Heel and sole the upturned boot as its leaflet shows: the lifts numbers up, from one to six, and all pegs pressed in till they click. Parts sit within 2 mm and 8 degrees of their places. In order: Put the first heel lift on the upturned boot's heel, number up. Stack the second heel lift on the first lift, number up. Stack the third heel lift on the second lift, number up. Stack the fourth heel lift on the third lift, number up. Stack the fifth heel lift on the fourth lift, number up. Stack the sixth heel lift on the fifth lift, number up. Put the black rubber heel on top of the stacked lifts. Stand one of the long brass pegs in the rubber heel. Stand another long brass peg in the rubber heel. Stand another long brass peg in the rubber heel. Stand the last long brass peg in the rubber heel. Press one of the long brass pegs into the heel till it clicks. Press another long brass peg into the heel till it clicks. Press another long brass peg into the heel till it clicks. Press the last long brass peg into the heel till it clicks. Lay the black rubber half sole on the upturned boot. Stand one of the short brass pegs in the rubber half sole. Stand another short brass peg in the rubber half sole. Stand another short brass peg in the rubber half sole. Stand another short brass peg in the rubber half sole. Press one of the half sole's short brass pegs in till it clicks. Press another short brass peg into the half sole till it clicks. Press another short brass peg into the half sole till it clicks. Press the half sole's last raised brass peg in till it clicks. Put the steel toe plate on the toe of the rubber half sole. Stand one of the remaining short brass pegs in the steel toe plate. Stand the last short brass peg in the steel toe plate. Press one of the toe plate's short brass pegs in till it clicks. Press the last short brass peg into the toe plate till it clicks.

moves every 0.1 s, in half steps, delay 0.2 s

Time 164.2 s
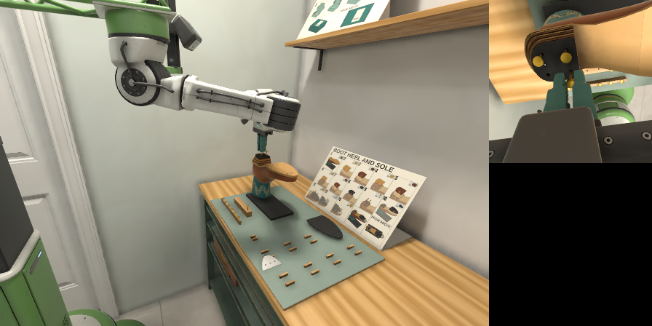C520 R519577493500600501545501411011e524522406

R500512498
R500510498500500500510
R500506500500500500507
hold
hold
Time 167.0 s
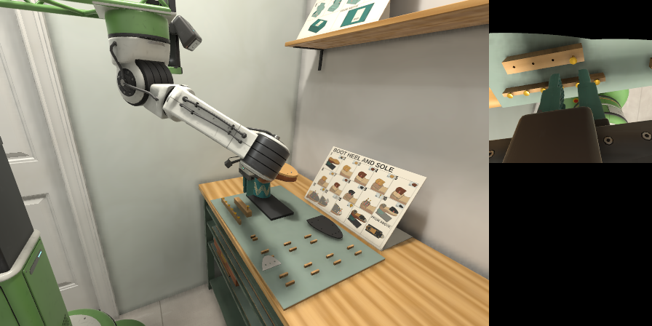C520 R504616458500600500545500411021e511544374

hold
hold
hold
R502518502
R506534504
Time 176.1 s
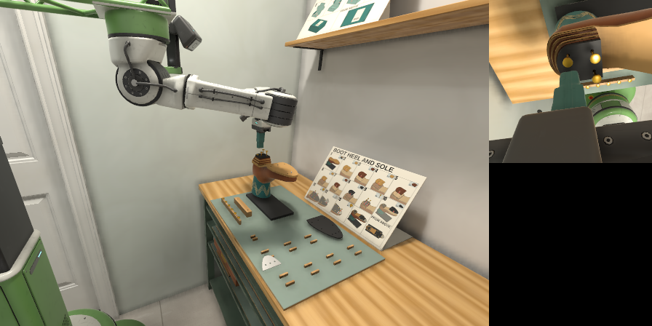C520 R518575502500600500545500411000e523520415

R504522502
R502524500
R500528498
R498536498
R498538498
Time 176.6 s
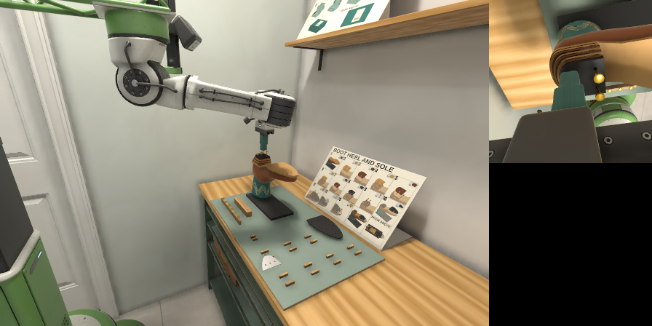C520 R521578503500600500545500411000e523521417

R500532498
R500524498
R500514498
R498496498
R500474498e504480498
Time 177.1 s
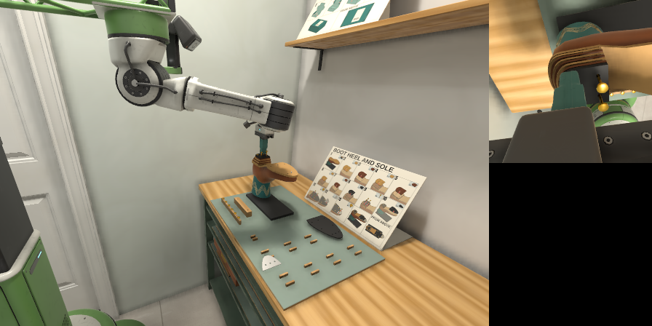C520 R521583503500600500545500411000e522524417

R502456494e506472496
R505454488e507470488
R513474473
R520492461
R514508469
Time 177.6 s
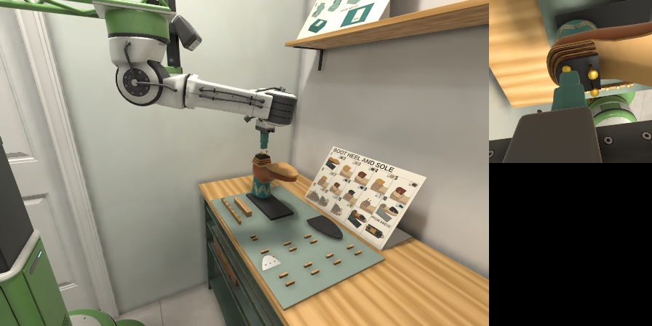C520 R522575501500600500545500411000e523519416

R507518484
R502524494
R502524498
R500528500
R498536500
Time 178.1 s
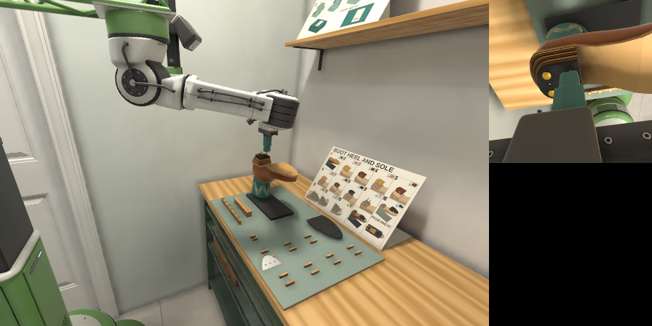C520 R525578496500600500545500411000e524521410

R498538498
R500534498
hold
R500514498
R500496498
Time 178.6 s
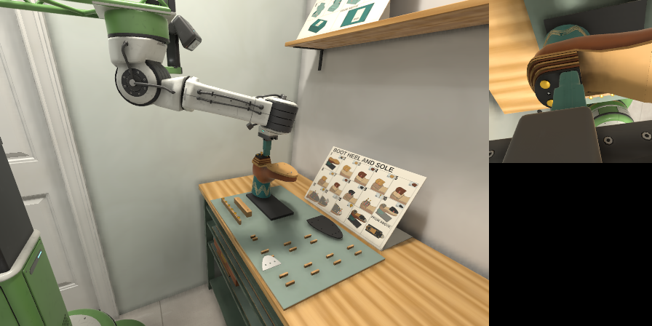C520 R525583496500600501545501411000e523524410

R498474498e504480500
R494456496
R488454495
R475474487
R465492482
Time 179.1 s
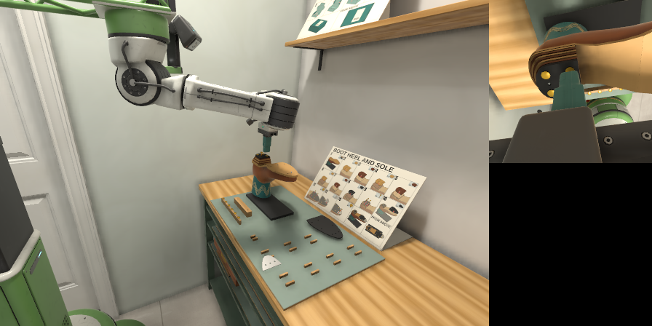C520 R524577496500600500545500411000e524521410

R471508486
R486518493
R494524498
R498526500
R500528500e498510502
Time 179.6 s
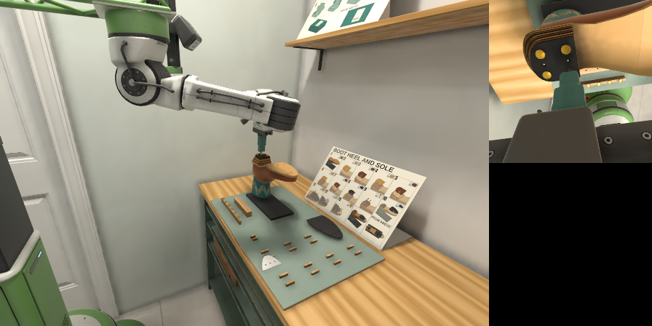C520 R518577493500600500545500411000e524522407

R500534498e498512498
R500536498e498512496
R500532498e496516500
R500524500
R500512500
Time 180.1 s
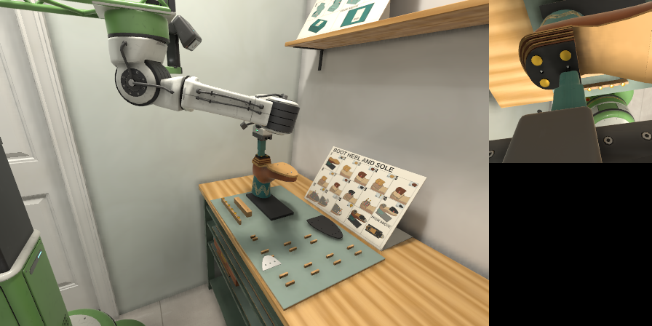C520 R518582493500600500545500411000e523524407

R500494500
R500472500
R500456500
R498456500
R500474500
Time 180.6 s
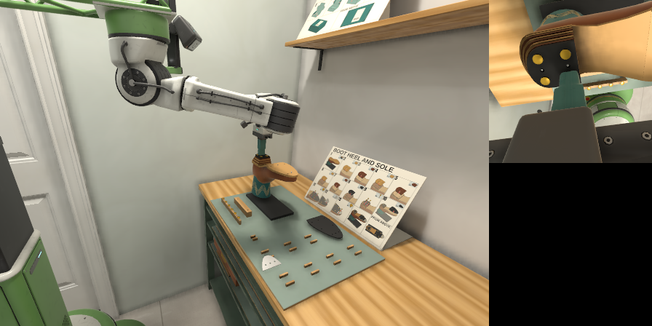C520 R518579493500600500545500411000e523523407

hold
hold
hold
R519498481500510500540
R542496460500522500540e502494458
R567496436500534500540e500492436
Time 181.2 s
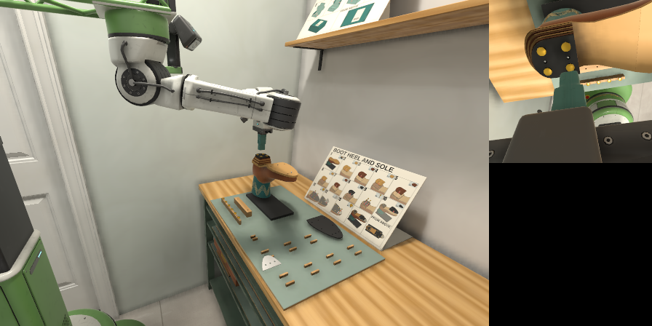C520 R518575493500600500545500411000e524521407

R582496421500542500540e496498422
R591494411500546500540e492502420
R593494409500548500540e490498426
R593494409500550500540e488498435
R593498411500550500540e487498441
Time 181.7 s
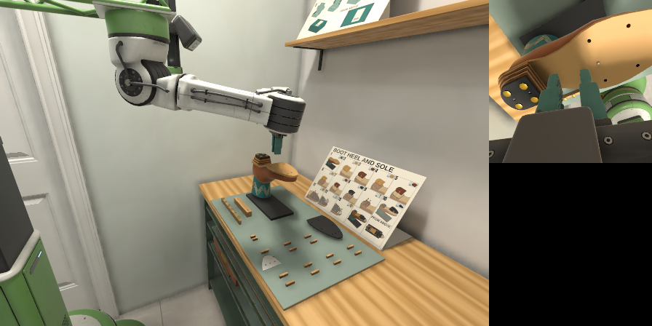C520 R536574476500600500515500401028e523520390

R591512411498550498540e487502453
R587528415498552498539e486512461
R580552422500554500500e486526473
R572574430500554500500e485538483
R561594441500552498500e486548495
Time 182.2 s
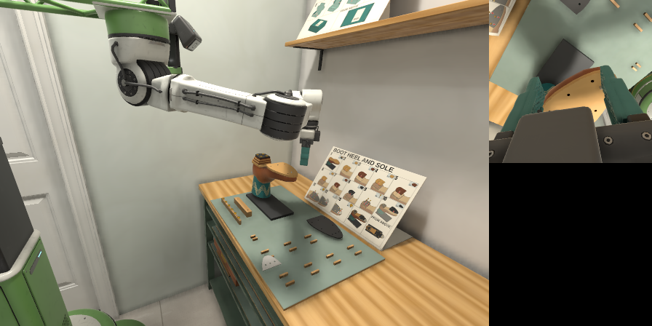C520 R560576452500600500469500405073e520521376

R551606451500550498500e486554505
R546614455500548498500e487558515
R544614460500548498500e487556523
R540606462500546498500e490550529
R536596468500540498500e492542534
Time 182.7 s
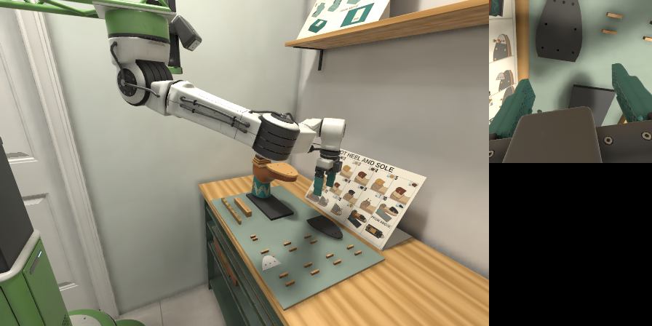C520 R576601436499600500428500430094e516533376

R527572476500530498500
R517544485500518498500
R508520494500508498500
hold
hold
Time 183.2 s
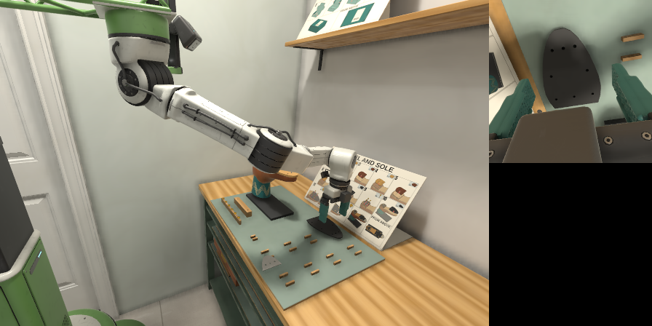C520 R585622428500600500410500456094e515543383

hold
R502522504500498500500
R502544508
R500554508500496500500
R502546506
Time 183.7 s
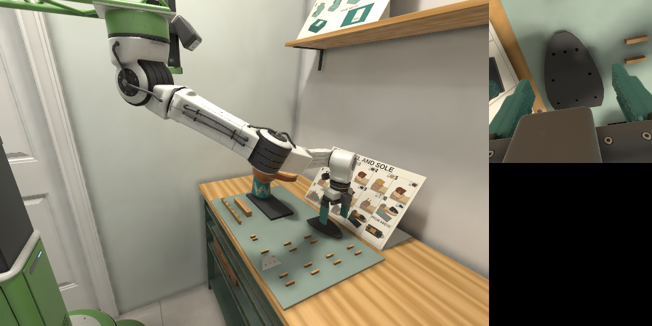C520 R585625428500600500410500457094e514544385

R502536502
R500526502
R500514500
R500508500500500500494
hold
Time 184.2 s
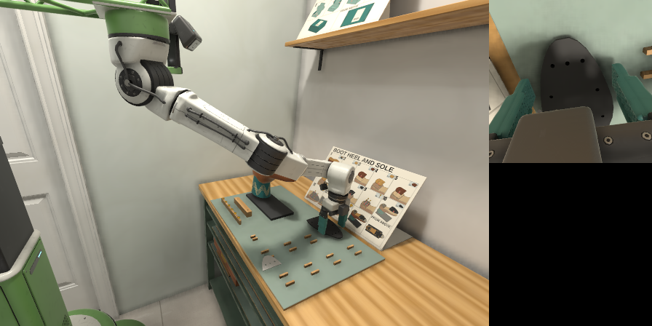C520 R586636430500600500411500455094e513548393

hold
hold
R500498500500500500494
hold
R500498500500500500494
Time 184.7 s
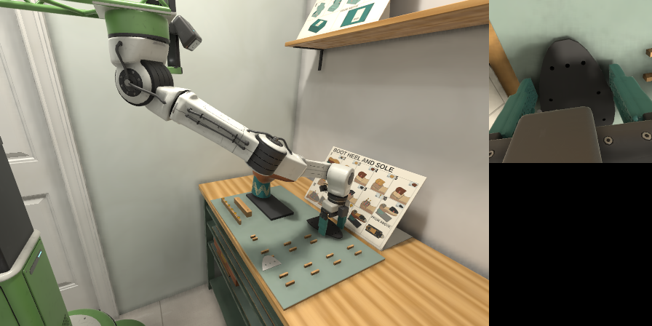C520 R586637430500600500411500455088e513548394

hold
R498494500
R498472500e505484478
R496444500e508474460
R494410502e509466447
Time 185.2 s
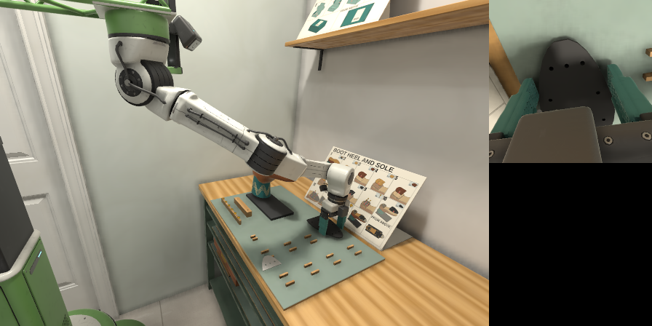C520 R586637430500600500411500455084e513548393

R488388507e509460443
R486374507e509452447
R484372507e510448455
R484372507e510446465
R482376509e511446473
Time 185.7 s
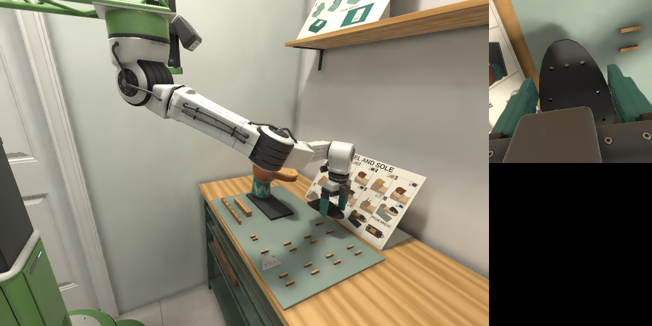C520 R584613431501600500411501455084e515539380

R469380518e509450475
R449392527e505458476
R424418540e499474478
R405448551e497492488
R393478558e496510496
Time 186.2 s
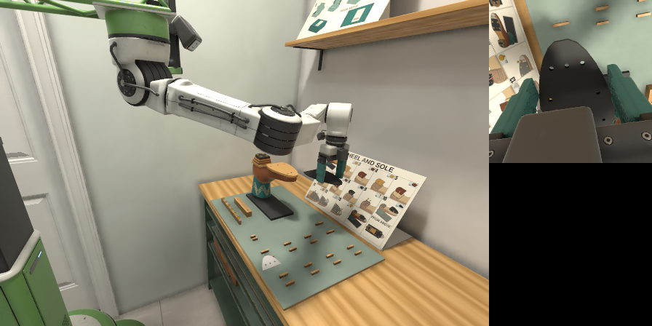C520 R576582435501600500411501455084e517526371

R391496560e496518502
R399506554
R416512545
R446520529
R473524516
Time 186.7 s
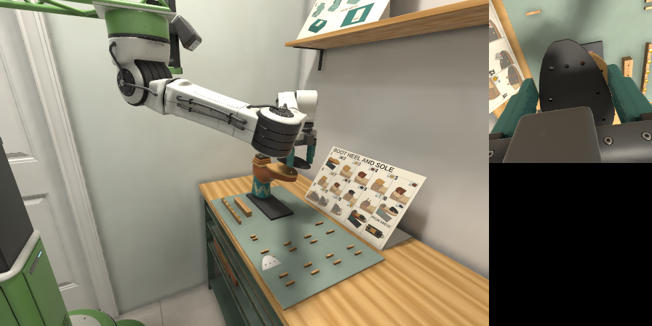C520 R550576448501600500411501455084e516528370

R492516506
R498506502
hold
hold
R500502500
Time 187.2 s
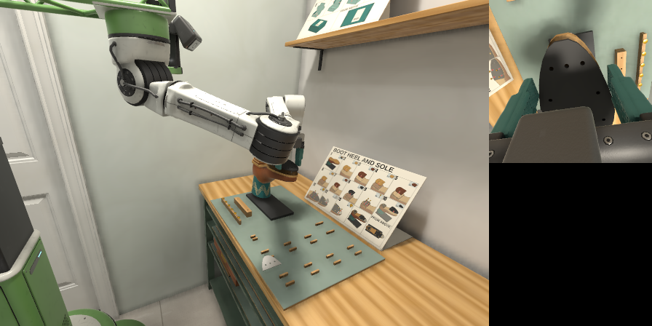C520 R543580453500600500410500455084e515532372

R498506500
R498510500
R500510500
R500508500
R500508500
R500508500
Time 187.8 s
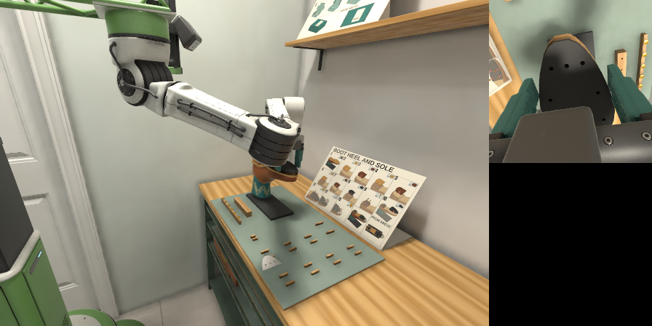C520 R542582453500600500411500455084e515533371

R500508498
R500506498500500500510
R500504500500500500509
hold
hold
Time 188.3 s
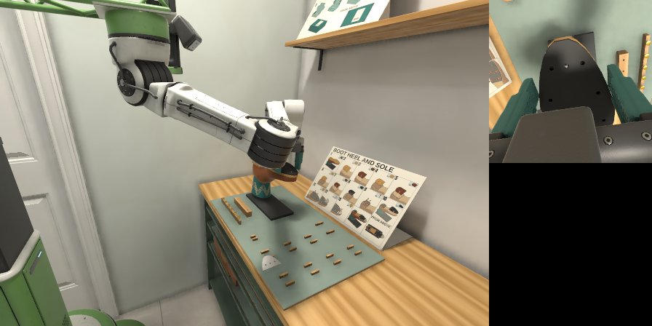C520 R543584452500600501410500456084e514535371

hold
hold
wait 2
R490480497500498500494e504484494
R476460495500492500500
R443446489500478500494
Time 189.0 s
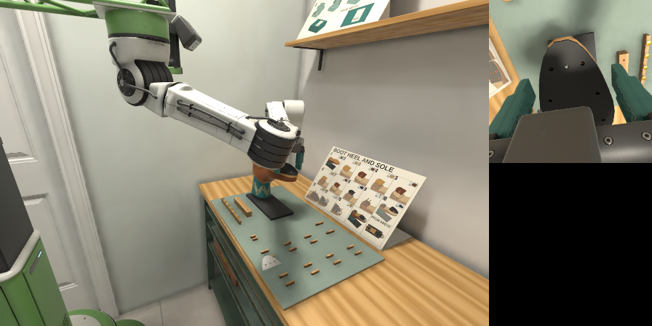C520 R542584453500600500411500455089e514535371

R413446485500466500500e500450464
R393460480500458500494e498444458
R389484478498452500500e492472464
R401534479498448502494e482518473
R421578484500448502500e477542483
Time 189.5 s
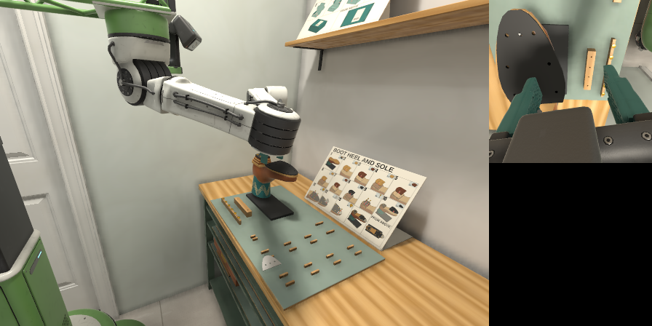C520 R523572449501600501426501433076e514525364

R437606489500452502494
R447616491500456500500
R451620491500458500494
R451618491500458500500e468560494
R456612492500460500494
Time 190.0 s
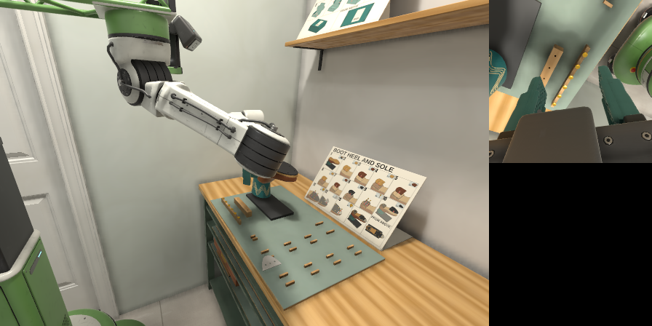C520 R504596445500600500461500408060e508535360

R460600492500464500500
R472574494500472500494
R482546497500482500500
R490522499500492500494
hold
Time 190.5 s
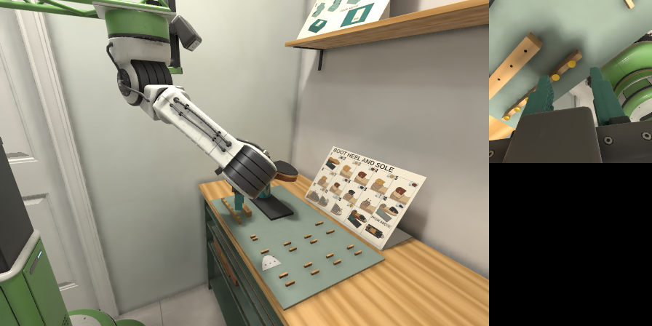C520 R495621444500600500492500400046e502547360

R500500500500500500494
R500498500
R500498500500500500494
hold
R500500500500500500494
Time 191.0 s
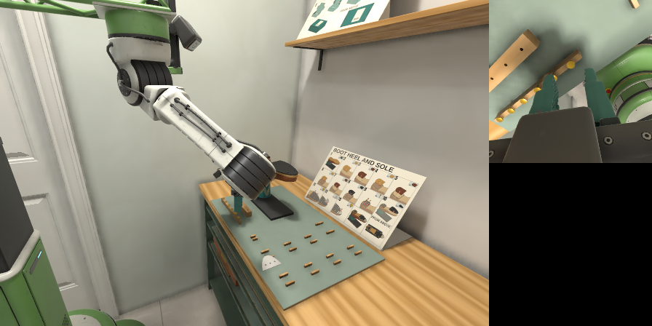C520 R494623443500600500495500400030e502548360

hold
R500502500
R500518498
R502534498
R502540498e494512502
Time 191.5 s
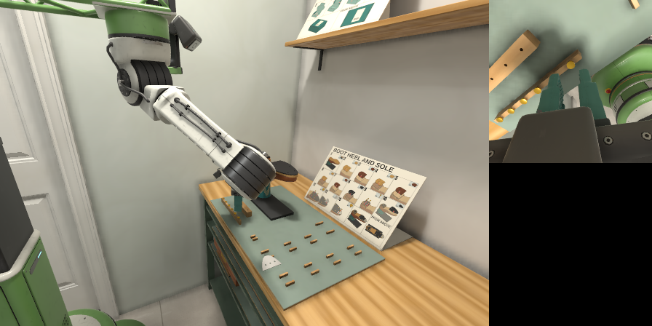C520 R494624443500600500495500400022e502548360

R502536498e494510504
R500528500e496508502
R500518500
R500510500
R500506500500500500485
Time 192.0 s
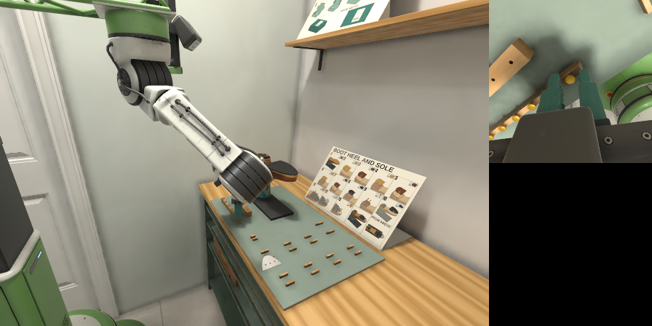C520 R494633443500600500495500400022e500551361

hold
hold
hold
hold
hold
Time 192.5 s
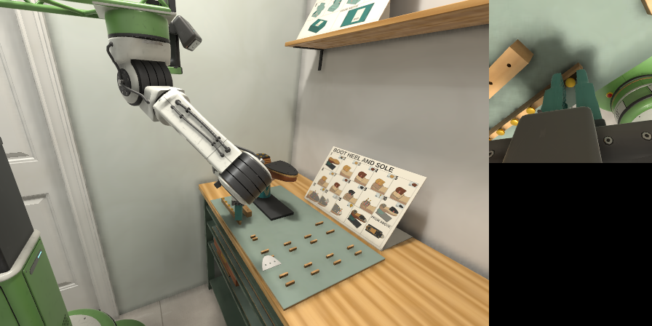C520 R494634443500600500495500400012e500552361

R500496500500500500495
R500476500500500500495
R504450502
R518422507
R535404510e530450498
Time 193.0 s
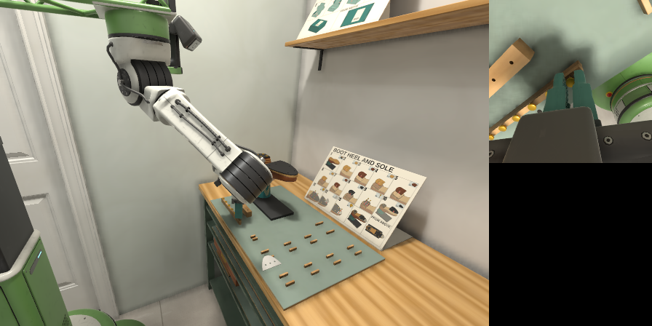C520 R494631443500600500495500400011e500551361

R543394514e536442504
R545390516e538436506
R545388516e536434508
R547388515e533432510
R549390517e531430512
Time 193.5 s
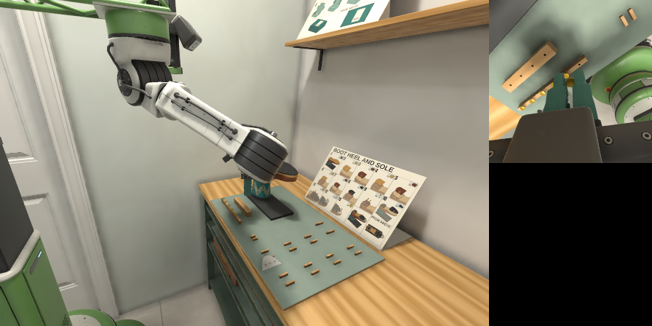C520 R504604446500600500495500400011e508539361

R553394517e529428514
R567406522
R584424527
R600454533
R608482536
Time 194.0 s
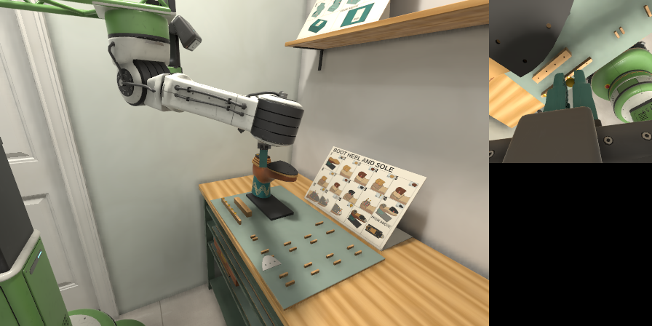C520 R520577451500600500495500400011e516520365

R602500534e519490547
R588508529e514492539
R557518517
R529524508
R510518501
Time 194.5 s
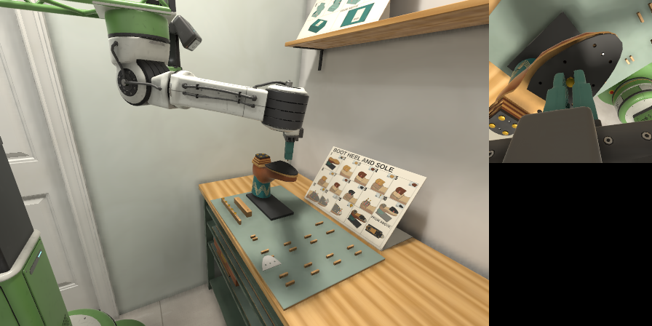C520 R545574460499600500495500400011e521515376

R504508500
hold
hold
hold
R498504500
R500508500
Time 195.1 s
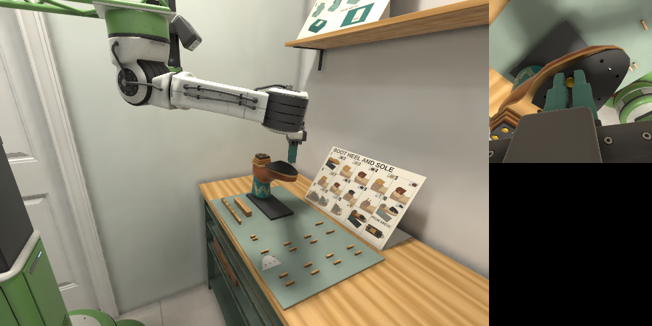C520 R547577460500600500495500400011e521517378

R500512500
R500512500
R500512500
R500510500
R500510500
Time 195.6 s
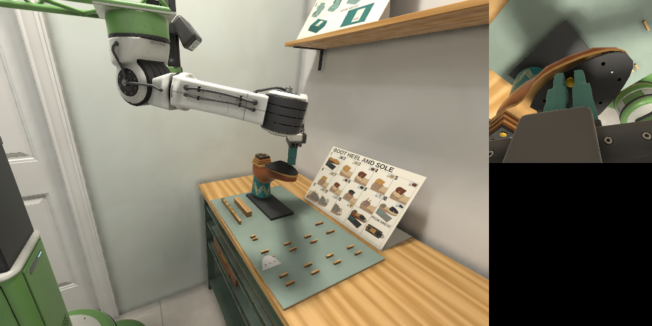C520 R547580460500600500495500400011e521518378

R498510498500500500510
R500500500500500500507
hold
hold
hold
hold
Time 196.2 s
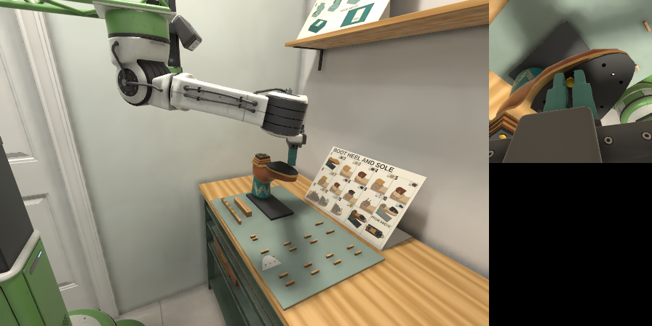C520 R547580461500600500495500400014e521519379

hold
hold
hold
hold
hold
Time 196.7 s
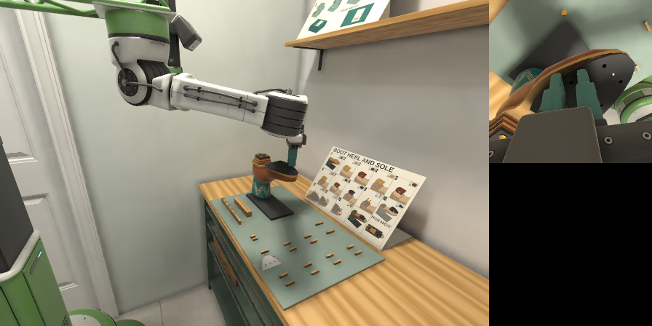C520 R547581460500600500495500400018e521519379

hold
hold
hold
hold
hold
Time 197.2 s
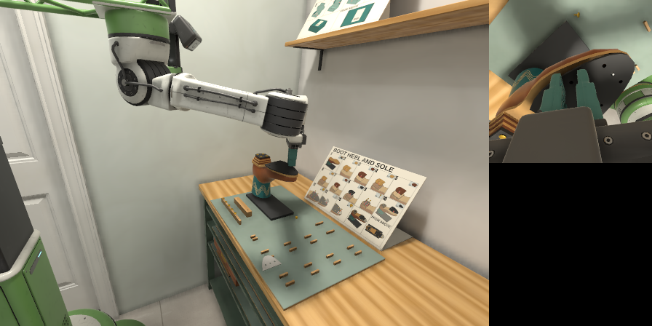C520 R547580460500600500495500400018e521519379

hold
hold
hold
R498482498500508500540
R496468494500520500540
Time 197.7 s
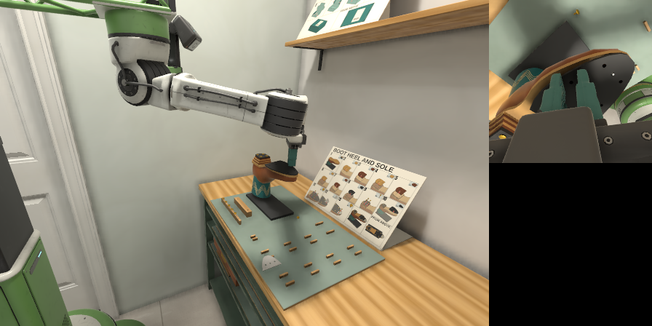C520 R547580460500600500495500400018e521519379

R491476484502550500540
R485494477504578500540e488512469
R480502471506594500540e484518463
R480502473506594500540
R485502477504576500540
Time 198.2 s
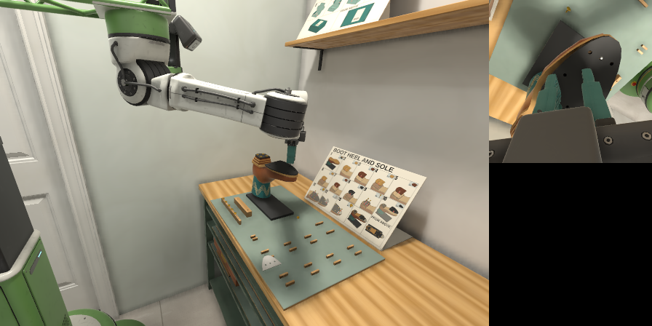C520 R545576458500600501461501408033e520519375

R489502485502552500540
R496500492502526500534
R498500498
R500500500500502500500
hold
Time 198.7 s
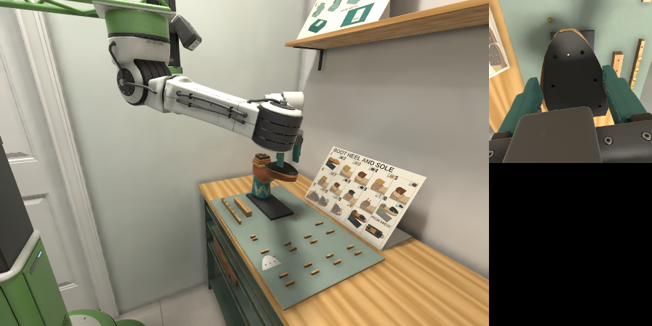C520 R542577453502600504417504445078e516524368

hold
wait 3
R500498498
hold
hold
R500500500
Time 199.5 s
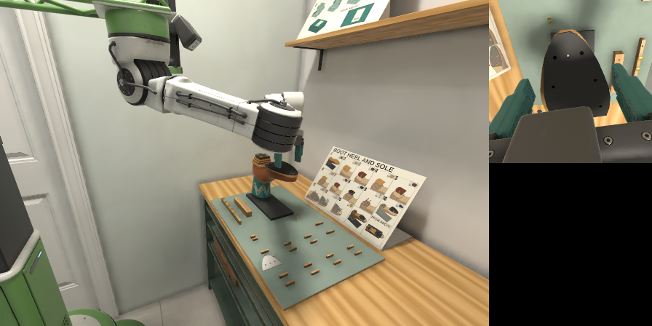C520 R542577452502600504416504446094e516524368

hold
R500508500
R500522500500500502500
R500530500e498510502
R500528500
R500518500
R500510500
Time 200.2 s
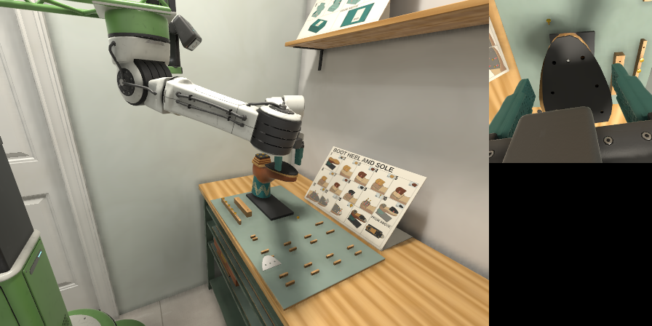C520 R542581452501600504416503446094e516526368

R500506500
R498502500
hold
R500498500500500500494
hold
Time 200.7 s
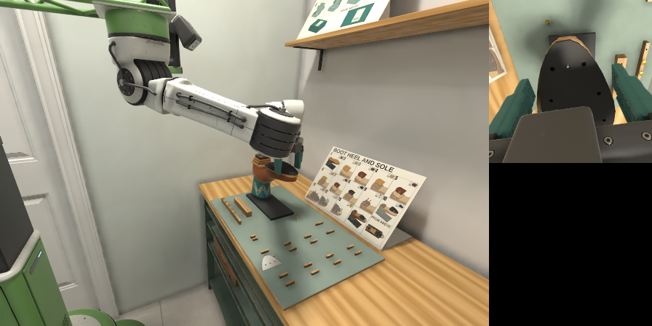C520 R542584452501600504416503446094e515528368

hold
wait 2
R500500500500500500494
hold
R500500500500500500494
hold
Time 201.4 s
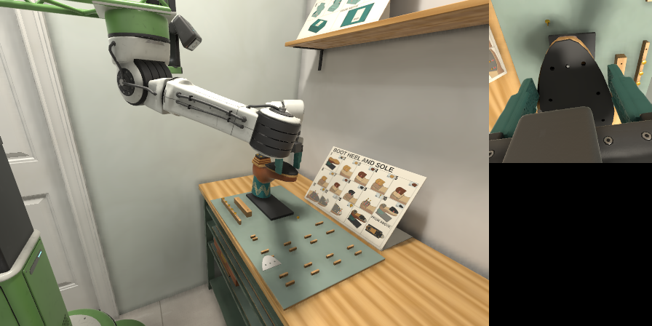C520 R542584452501600504416503446084e515528368

hold
R500498500
R500486500500502500500
R500474500498504500500
R500478500494512500500
R502490500492518502500
R502498500494514502500
